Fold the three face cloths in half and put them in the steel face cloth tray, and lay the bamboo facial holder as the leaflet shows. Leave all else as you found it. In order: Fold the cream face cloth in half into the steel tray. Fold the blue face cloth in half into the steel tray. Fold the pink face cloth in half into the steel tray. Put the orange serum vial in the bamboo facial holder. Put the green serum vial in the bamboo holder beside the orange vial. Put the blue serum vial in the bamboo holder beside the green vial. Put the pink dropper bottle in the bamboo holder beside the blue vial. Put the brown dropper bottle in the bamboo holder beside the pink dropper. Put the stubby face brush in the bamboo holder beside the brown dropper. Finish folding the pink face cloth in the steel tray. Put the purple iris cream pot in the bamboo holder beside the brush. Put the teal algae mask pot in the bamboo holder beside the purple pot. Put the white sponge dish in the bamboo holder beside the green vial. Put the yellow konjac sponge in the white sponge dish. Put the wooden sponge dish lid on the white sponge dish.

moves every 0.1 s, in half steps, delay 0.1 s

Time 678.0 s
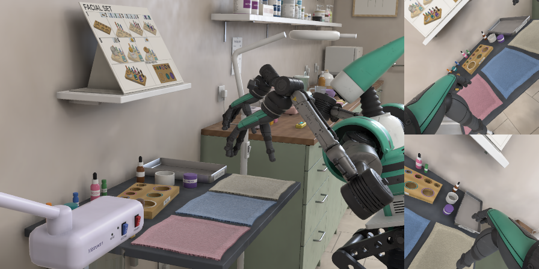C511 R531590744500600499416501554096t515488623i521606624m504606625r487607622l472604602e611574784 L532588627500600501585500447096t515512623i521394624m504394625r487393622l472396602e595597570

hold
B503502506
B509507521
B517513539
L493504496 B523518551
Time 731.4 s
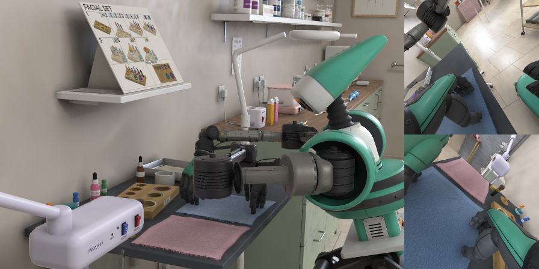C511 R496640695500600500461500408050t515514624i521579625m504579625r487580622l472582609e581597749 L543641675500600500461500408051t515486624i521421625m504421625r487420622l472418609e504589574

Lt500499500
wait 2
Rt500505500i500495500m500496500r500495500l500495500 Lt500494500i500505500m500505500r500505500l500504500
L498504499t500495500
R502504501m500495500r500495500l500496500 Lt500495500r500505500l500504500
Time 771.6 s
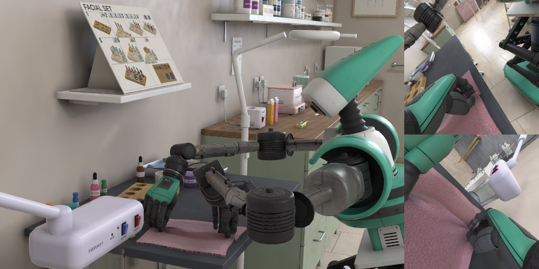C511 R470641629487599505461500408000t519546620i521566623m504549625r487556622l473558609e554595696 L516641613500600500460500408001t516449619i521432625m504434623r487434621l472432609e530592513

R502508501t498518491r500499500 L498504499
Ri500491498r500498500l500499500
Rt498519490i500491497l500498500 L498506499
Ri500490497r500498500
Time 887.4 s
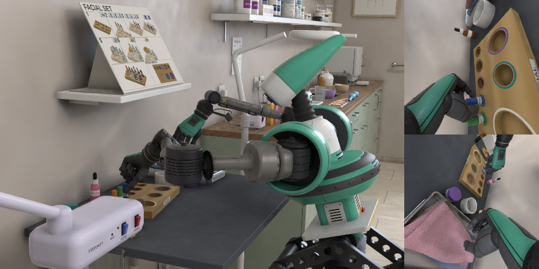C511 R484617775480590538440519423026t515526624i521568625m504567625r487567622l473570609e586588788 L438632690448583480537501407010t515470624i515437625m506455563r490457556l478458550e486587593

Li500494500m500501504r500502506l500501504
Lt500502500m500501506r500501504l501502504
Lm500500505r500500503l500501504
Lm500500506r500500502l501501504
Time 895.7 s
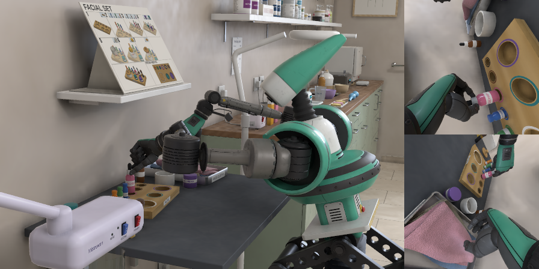C511 R484617775480590538440519423026t515526624i521568625m504567625r487567622l473570609e586588788 L441620701428566478529500404007t516469624i517440625m507455563r490457556l478458551e484583604

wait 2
L500498500499500502500
L503500499500500504500
L503500499500500504500
L501502498
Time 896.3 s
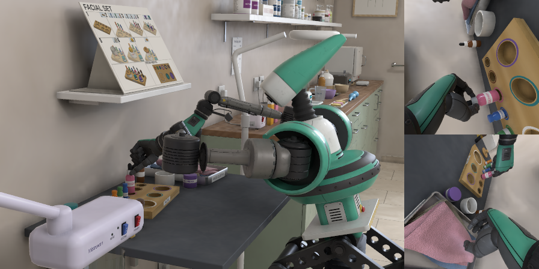C511 R484617775480590538440519423026t515526624i521568625m504567625r487567622l473570609e586588788 L441620702427565478529500404007t517469624i517440625m507455563r490457556l478458551e484583604

L500502500
L500506500
L500508500
L501510498
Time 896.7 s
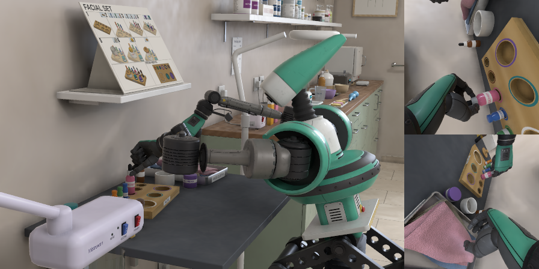C511 R484617775480590538440519423026t515526624i521568625m504567625r487567622l473570609e586588788 L441621702427564478529500404007t517469624i517440625m507455563r490457556l478458551e484583604

L503510499
L502508501
L500508500
L500508500
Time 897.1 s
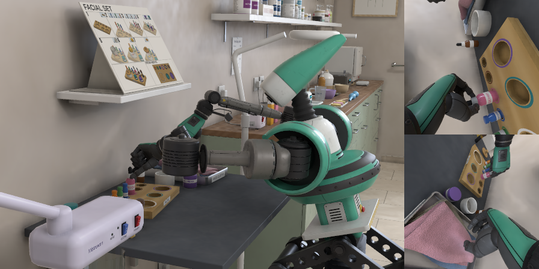C511 R484617775480590538440519423026t515526624i521568625m504567625r487567622l473570609e586588788 L442623701427564478529500404007t517469624i517440625m507455563r490457556l478458551e484584604

L500508500
L500506500
L500508500
L501508498
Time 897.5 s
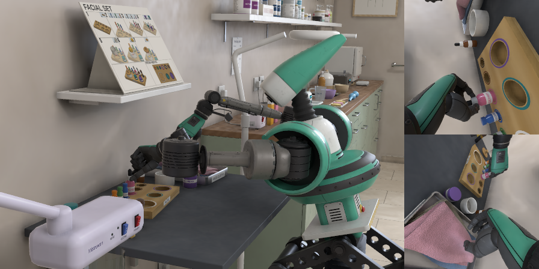C511 R484617775480590538440519423026t515526624i521568625m504567625r487567622l473570609e586588788 L441625701427564478529500404007t517469624i517440625m507455563r490457556l478458551e484585604

L500498500
L500498500
hold
hold
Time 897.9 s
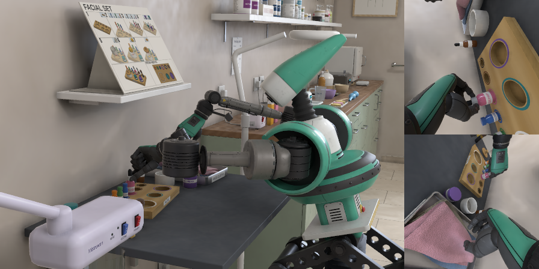C511 R484617775480590538440519423026t515526624i521568625m504567625r487567622l473570609e586588788 L442625702427564478529500404007t516469624i517440625m507455563r490457556l478458551e484585604

hold
hold
Lt502486495i501513495
Lt501494498i500506498
Lt500501500i501500500
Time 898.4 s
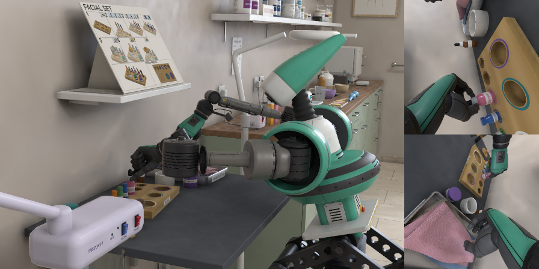C511 R484617775480590538440519423026t515526624i521568625m504567625r487567622l473570609e586588788 L442625702427564478529500404007t516469624i516440625m507455563r490457556l478458551e484586604

Lt500501500i501499500
Lt500501500i500498500
Lt500502500
Lt500504500i500495500m500500501
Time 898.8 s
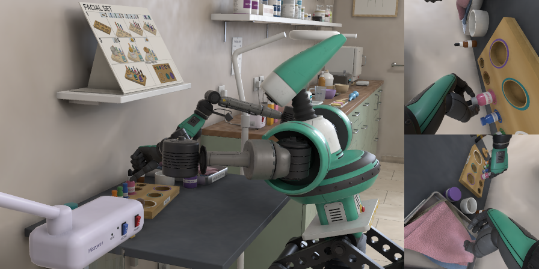C511 R484617775480590538440519423026t515526624i521568625m504567625r487567622l473570609e586588788 L442625702427564478529500404010t516471624i517438626m507455563r490457556l478458551e484586604

Lt500507500i500492500m500501505r500501502l500501501
Lt499505500i499493500m500500506r500502506l501502505
Lm500500506r500502504l501502507
Lm499500506r500502506
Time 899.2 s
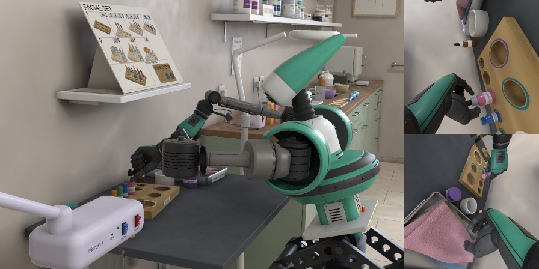C511 R484617775480590538440519423026t515526624i521568625m504567625r487567622l473570609e586588788 L442625702427564478529500404019t516477624i516430626m507456567r490458558l478459552e484586604

Lm499501505r500501505l500500503
Ll500500502
Lr500500502
Lr500500501
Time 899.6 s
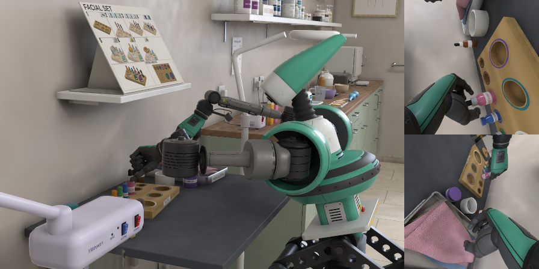C511 R484617775480590538440519423026t515526624i521568625m504567625r487567622l473570609e586588788 L442625702427564478529500404020t515478624i515429626m506457574r490460565l478460559e484586604

L501498498r500500501l500501501
L506492501
L514486503
L521480506l501500500
L522478509499502502500
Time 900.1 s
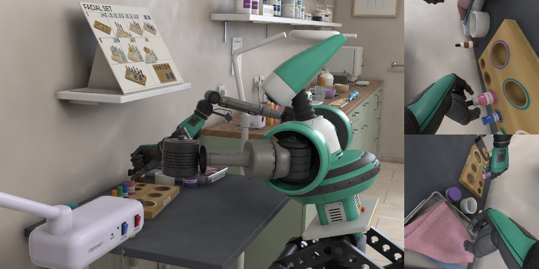C511 R484617775480590538440519423026t515526624i521568625m504567625r487567622l473570609e586588788 L443624702427564478529500404020t515478624i516429626m506457574r490460566l478461560e484585605

L522478514499504502500
L522480518500506500500
L520482526501508498500
L519486534499512497500
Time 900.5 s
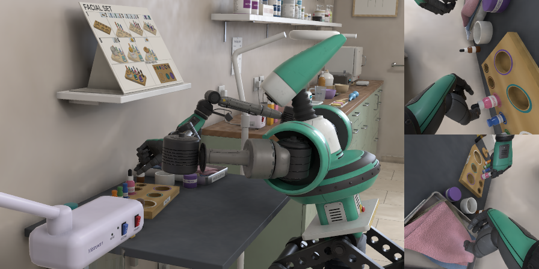C511 R484617775480590538440519423026t515526624i521568625m504567625r487567622l473570609e586588788 L447619705426564480526500404020t515478624i516429626m506457574r490460566l479461560e484583606

L517492542498514499500
L515494546500516500500e499492524
L516496548501520498500
L513494549501520498500
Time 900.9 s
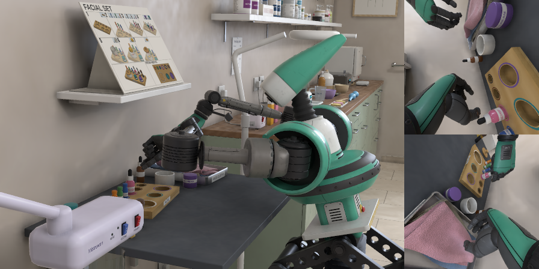C511 R484617775480590538440520423026t515526624i521568625m504567625r487567622l473570609e586588788 L451617713425564487517499401020t515478624i516429626m506457574r490460566l479461560e483582612

L512496551501518498500
L510498552500518500500
L506500555500516500500
L501502555500514500500
